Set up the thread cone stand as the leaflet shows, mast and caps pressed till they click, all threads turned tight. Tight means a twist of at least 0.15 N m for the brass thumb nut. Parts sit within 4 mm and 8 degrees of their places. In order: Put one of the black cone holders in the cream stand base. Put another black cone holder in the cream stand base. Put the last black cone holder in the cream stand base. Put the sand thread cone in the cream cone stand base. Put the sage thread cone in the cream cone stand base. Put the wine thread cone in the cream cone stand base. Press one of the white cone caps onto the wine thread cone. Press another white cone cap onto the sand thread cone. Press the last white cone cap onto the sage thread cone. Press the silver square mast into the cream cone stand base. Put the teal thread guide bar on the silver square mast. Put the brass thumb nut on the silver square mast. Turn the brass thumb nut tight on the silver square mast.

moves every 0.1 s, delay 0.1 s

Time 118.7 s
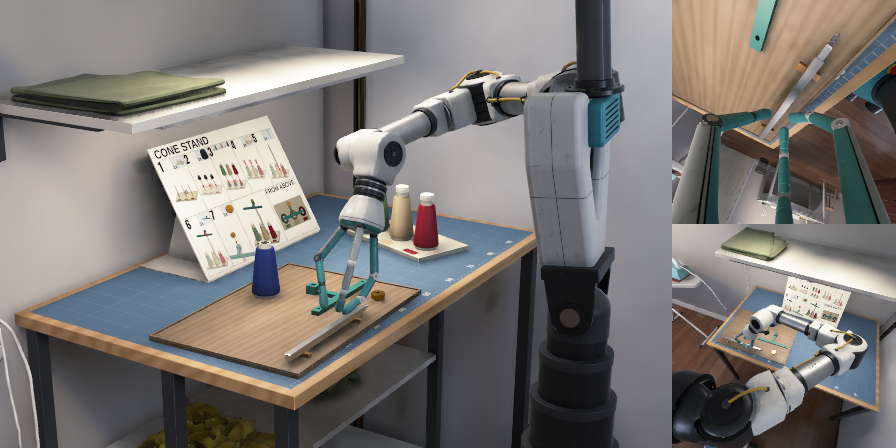C517 R504673695475586456587500451024t500471699i511506699m488507700e578596794

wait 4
R501505499
R501512499e501503500
R501519499
R500521499
R500519499
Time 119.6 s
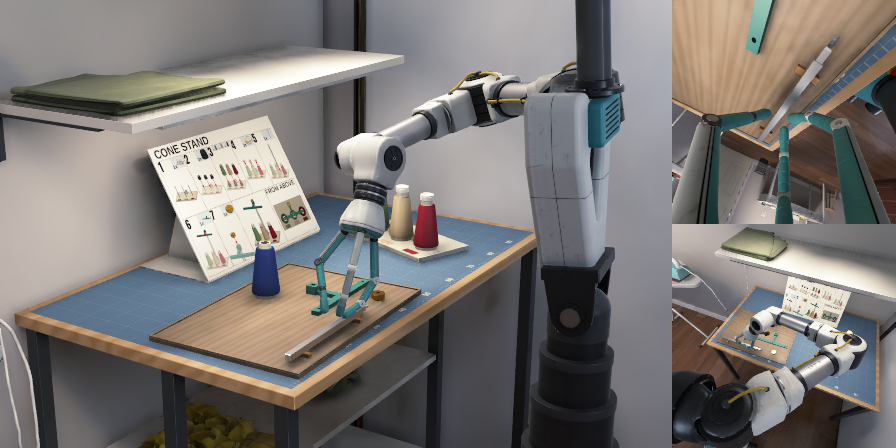C517 R504676695475586456587500451024t500471699i511506699m488507700e578597794

R501516499
R501511498
hold
hold
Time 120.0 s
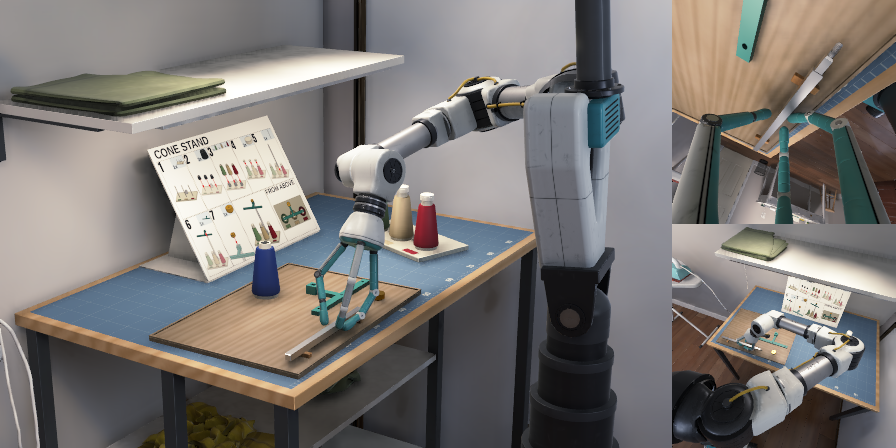C517 R504681695475586456587500451024t500471699i511506699m488507700e578600793

hold
hold
Rt500505501i496498500m504497500
Rt500503502
Rt500503502m503498500
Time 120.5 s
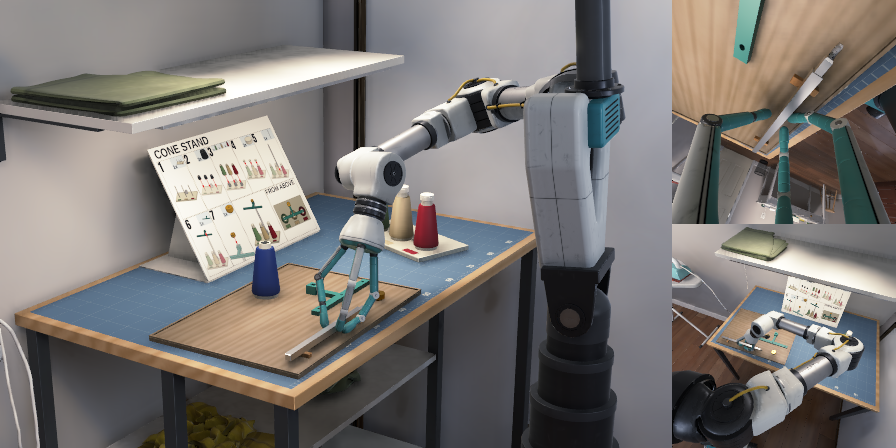C517 R504682695475586456587500451019t500474700i509505699m490505700e578600793

Rt500505501
Rt500507500
Rt500508499
Rt500508499
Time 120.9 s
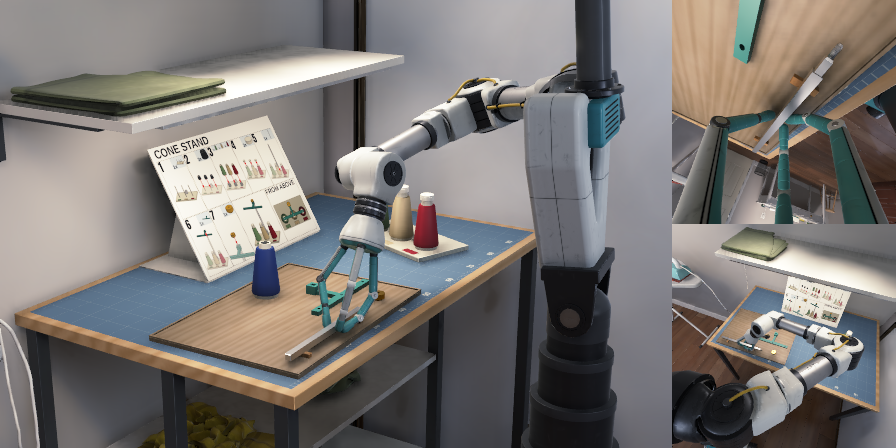C517 R504682695475586456587500451013t500479702i508504699m492504700e578600793

Rt500508499
Rt500509498
Rt500510497i500497500m501498499
Rt500511497i500495500m501496499
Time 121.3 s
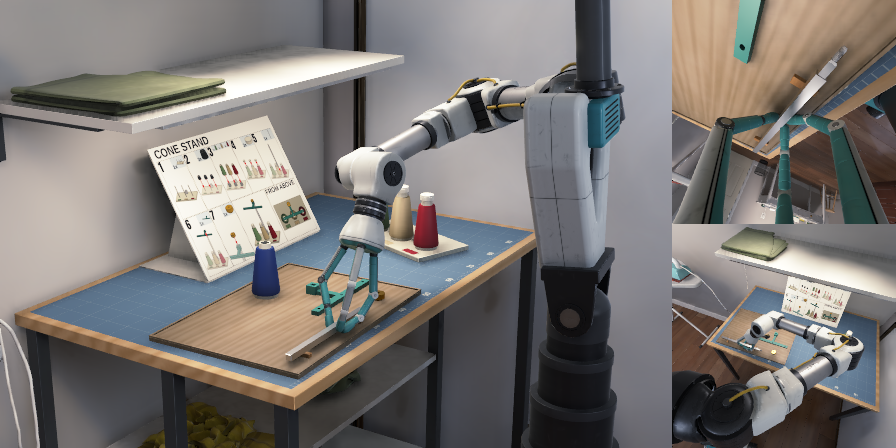C517 R504682695475586456587500451011t500485701i507507700m492506700e578600793

Rt500511496i500493499m501493498
Ri500491499m501491498
Rt500511497m502490498
R501497500501500500500
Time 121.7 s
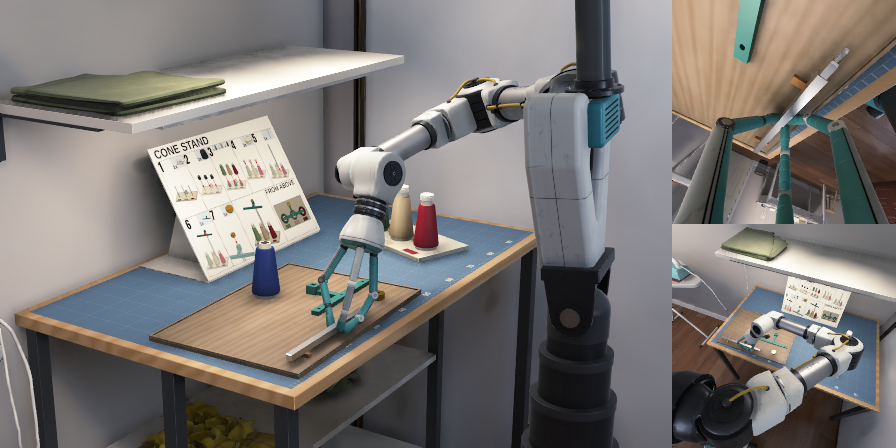C517 R504682695475586456587500451010t500486701i508506700m492506700e578600793

R501488502502499500500
R503477507503498499500
R507465519506495498500
R512457531510492497500
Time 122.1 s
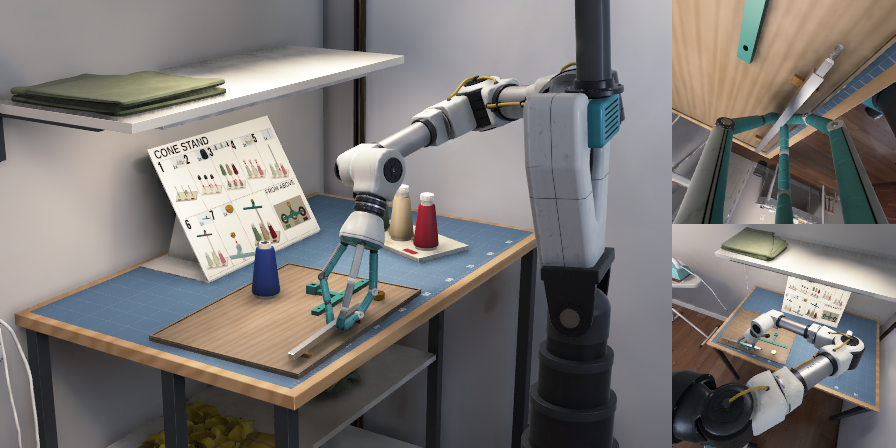C517 R505678697476587457588501452010t500485701i508505700m493505700e579597794

R515454543514490497500e518464510
R518454550517488496500e520462510
R519457554518487495500
R520458556519486495500
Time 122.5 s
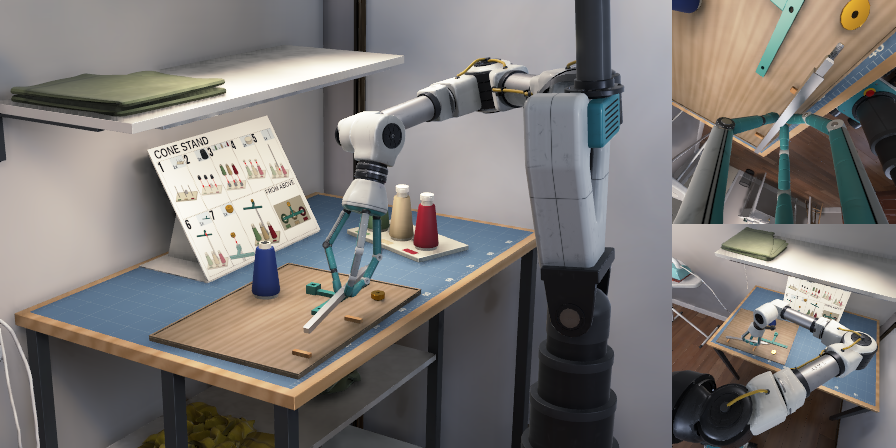C517 R509666711482593468592504461010t500485701i508505700m493505700e584586797

R520459557519486495500
R521460557519486495500
R521460557519486495500
R522461557520487495500e523475504
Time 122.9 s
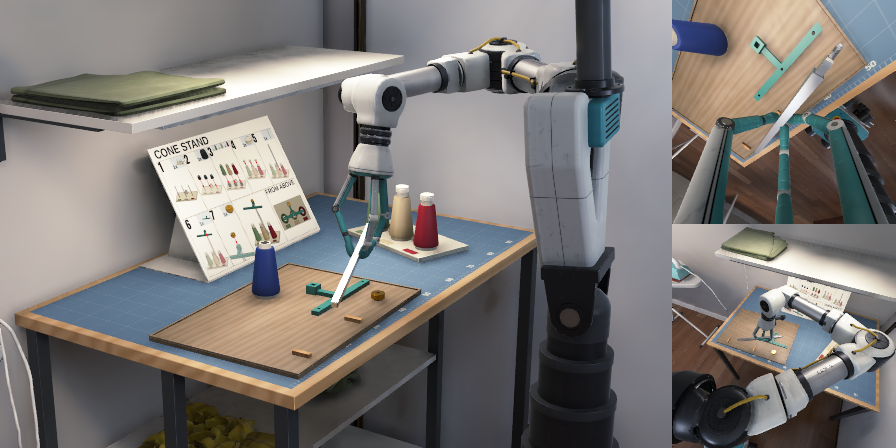C517 R515655727489598483596506474010t500485701i508505700m493505700e589579799

R522461557520486496500
R522462557520487497500
R522463558520486497500
R522464559520487498500
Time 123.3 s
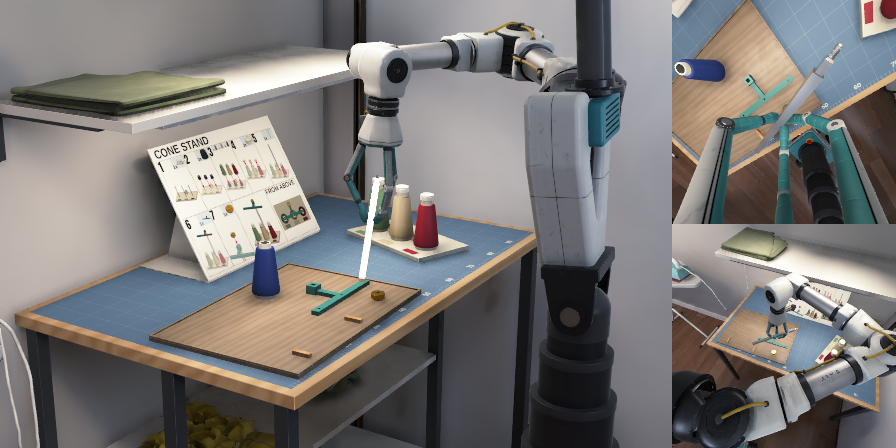C517 R522643749494600504599507492010t500485701i508505700m493505700e598571800

R523465559520487499500
R524466559520487500500
R525467559521486501500
R525468559521486501500
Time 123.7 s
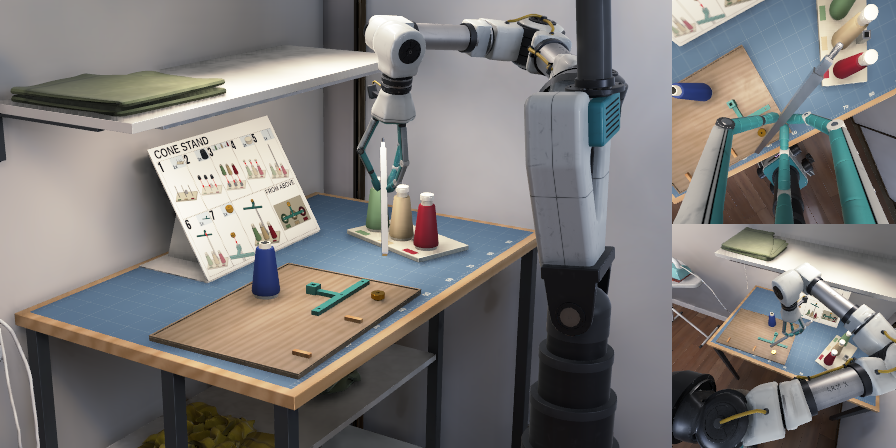C517 R528632769492597523600507507010t500485701i508505700m493505700e610569801

R525468560521486502500
R525470560520487503500
R526471561520487504500
R526472561520486505500
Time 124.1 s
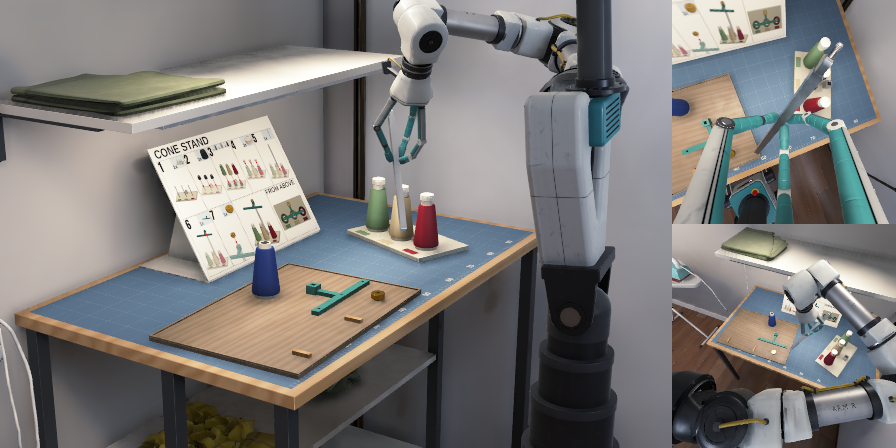C517 R535623789484590541597506523010t500485701i508505700m493505700e626571801

R526472562521486506500
R527473562521485507500
R527474562521485507500
R528475563521485507500
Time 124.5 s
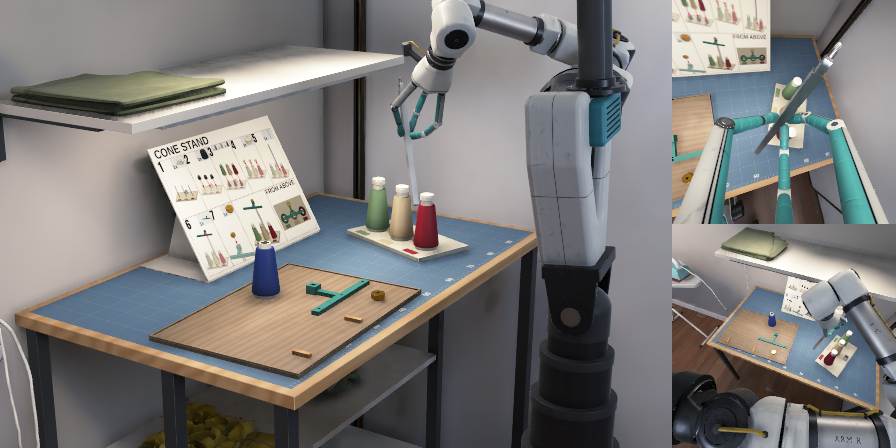C517 R541614810471578555592507539010t500485701i508505700m493505700e647579795

R528481564521486507500e569542462
R528491564520486507500e566543458
R525512557518487507500e558543456
R521533547516489506500e550534457
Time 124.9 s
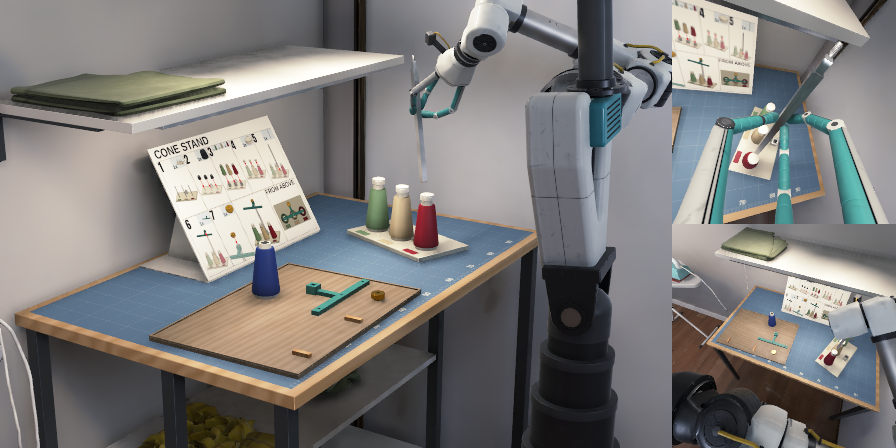C517 R547608828458565563585504552010t500485701i508505700m493505700e663587788

R515552531511492504500e539526464
R509562518507495502500e526517474
R504559507e515510484
R502550501e510507490
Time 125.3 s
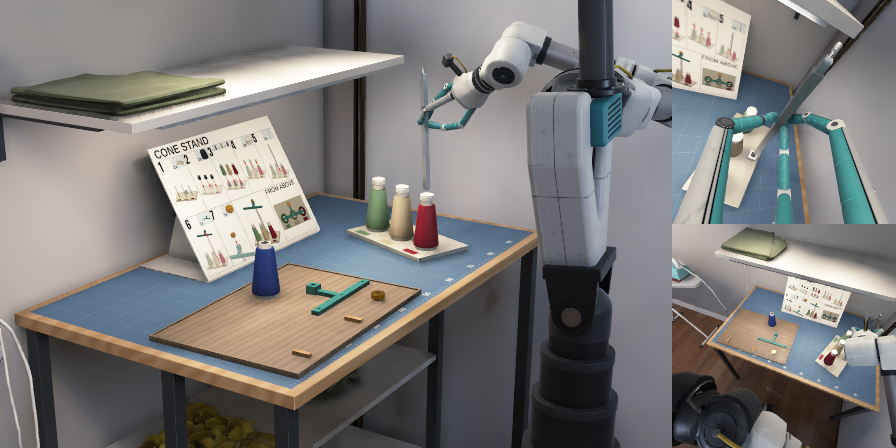C517 R552620841449554567580501561010t500485701i508505700m493505700e676596777

R500532498e505504495
Re503503497
hold
hold
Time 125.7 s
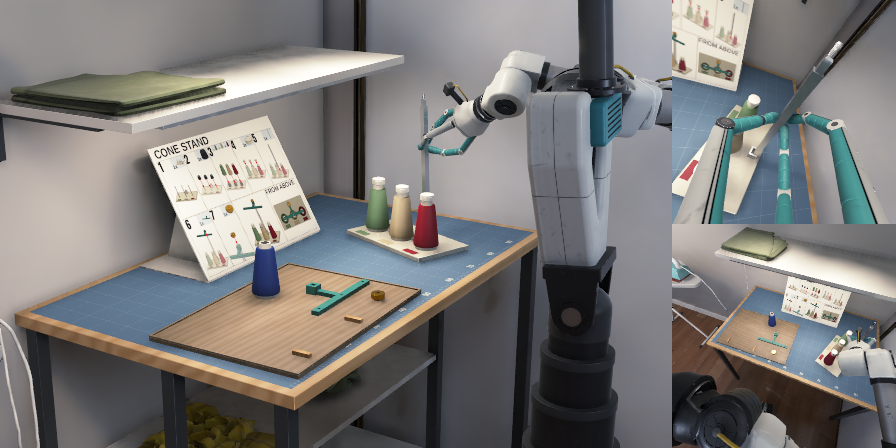C517 R552633842448553567579500561010t500485701i508505700m493505700e678598775

hold
hold
R500500500499498502500
R499501502499497503500
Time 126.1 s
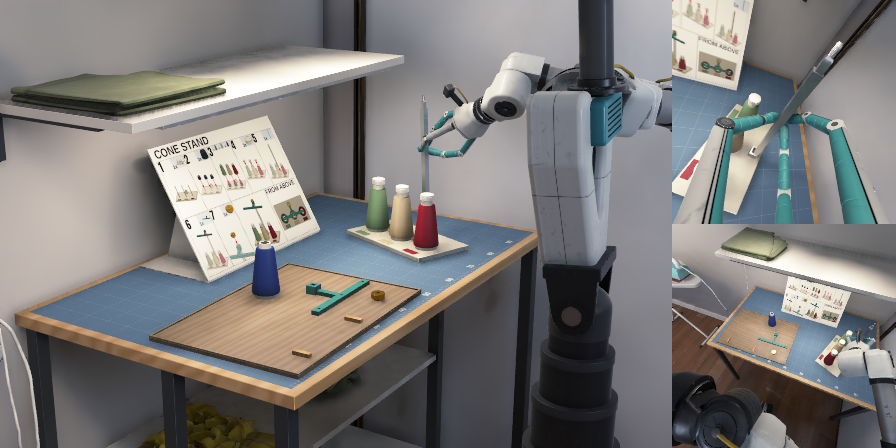C517 R552633842448553567579500561010t500485701i508505700m493505700e678598775

hold
R500500501
hold
R500499499
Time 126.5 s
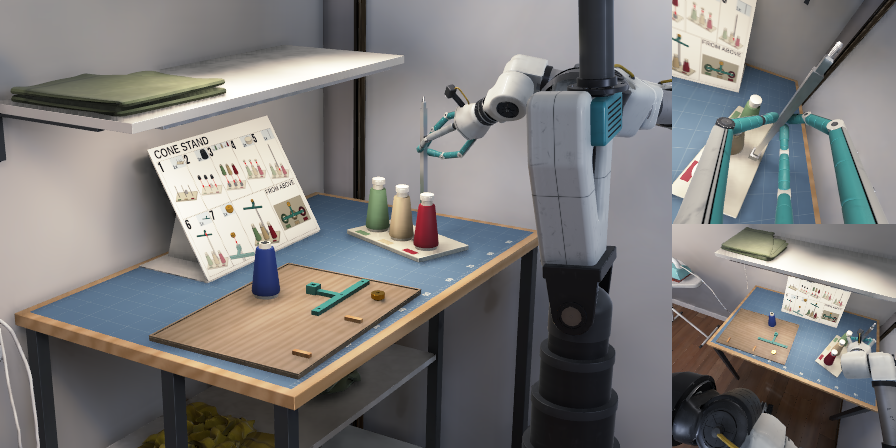C517 R551634843445552565577503563010t500485701i508505700m493505700e679598774

hold
hold
R501502497502500501500
R502506495504501502500
R502509494504501503500
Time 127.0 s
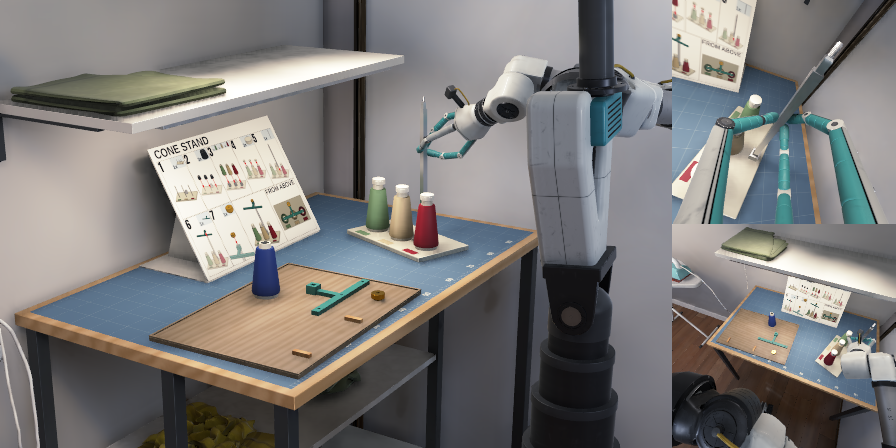C517 R552635842444551566577503563010t500485701i508505700m493505700e679598773

R502508496503501502500
R501508497
R501507498
R500507498
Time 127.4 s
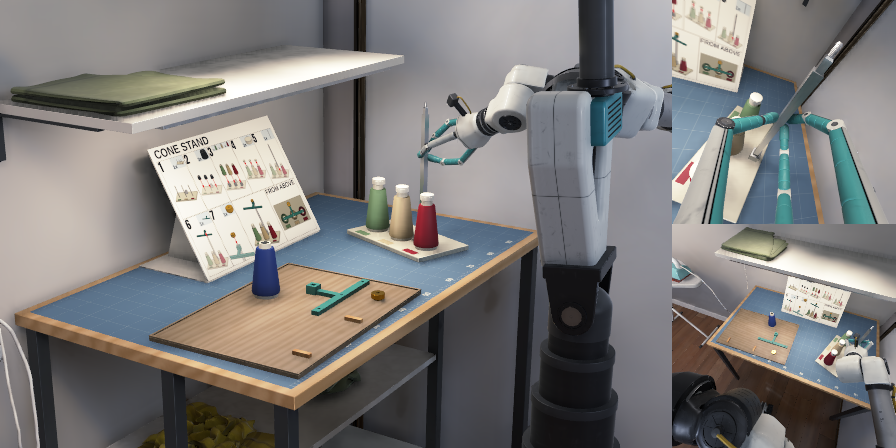C517 R552638842444548567578503563010t500485701i508505700m493505700e680600772

R500506498
R500504498
hold
hold
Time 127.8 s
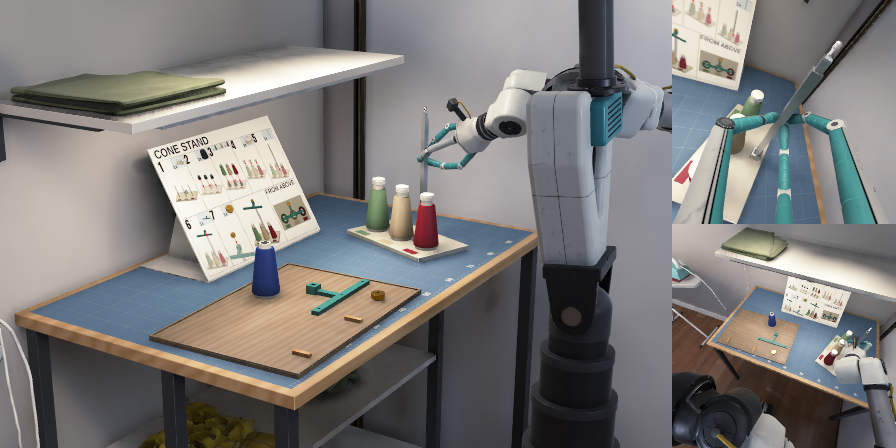C517 R552640842444548567578502563010t500485701i508505700m493505700e680600772

hold
R501504499500499500500t500505498i499499499m502498500
R501508499500498500500m504497500
R501512499
R500512499500498500500t500511496i492494496m508493496
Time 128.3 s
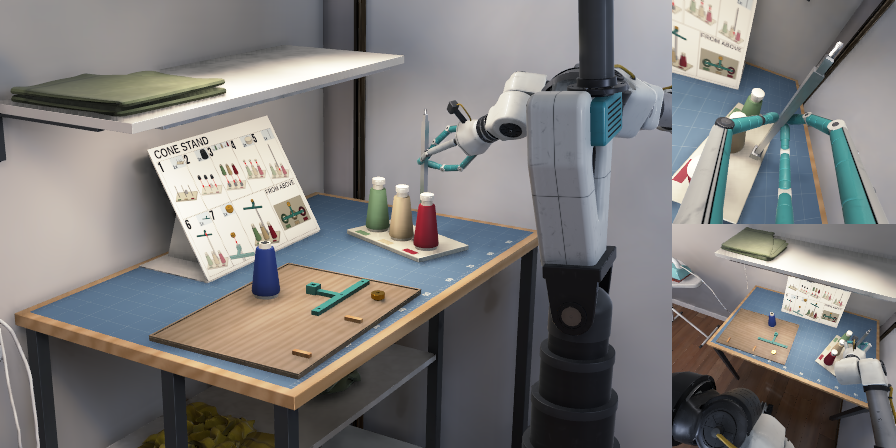C517 R552642842443548567577502564010t500485701i508506700m494506701e680600772

R500509498t500526489i473483486m525482485
R500505498t500539481i458474473m541473472
R500506498t500543478i455471468m544470467
R501509498i457470469
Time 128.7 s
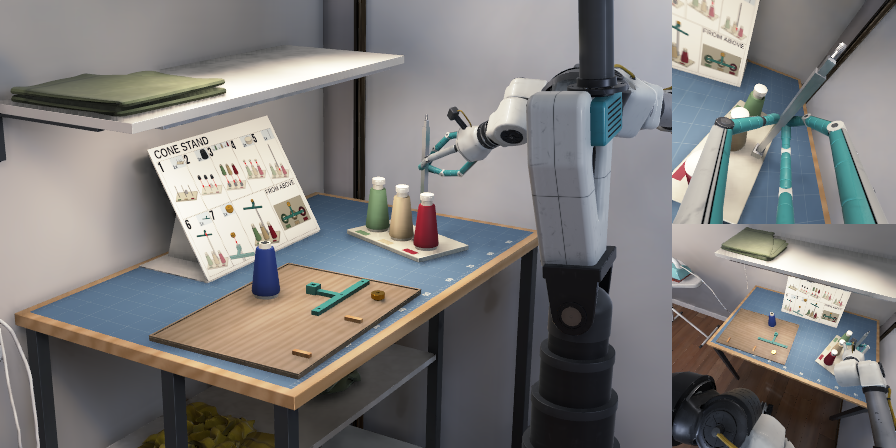C517 R552645842443548566576502565005t500488699i504506698m497506699e680600772

R501512499t500541480m544470468
R501513499
R501513499
hold
